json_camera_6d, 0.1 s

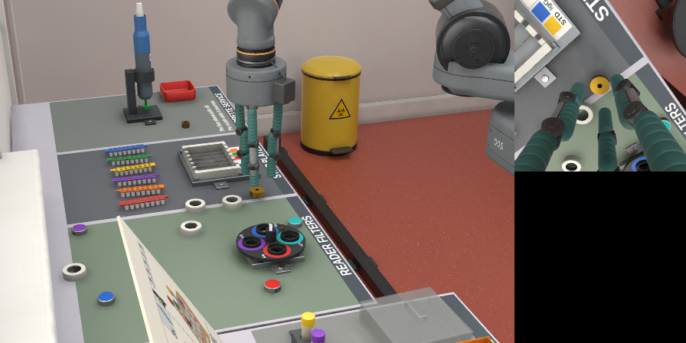R 0 0 1370, 1 90 43, 94 -15 30, 37. Camera 643, 0 -90 -43
{"arm": {"position": [0.000, 0.000, 1.370], "rotation": [-0.333, -0.404, 0.852, 0.943, -0.151, 0.297], "gripper": 0.037}}

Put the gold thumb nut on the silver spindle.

{"arm": {"position": [0.000, 0.007, 1.373], "rotation": [-0.331, -0.408, 0.851, 0.944, -0.148, 0.295], "gripper": 0.037}}
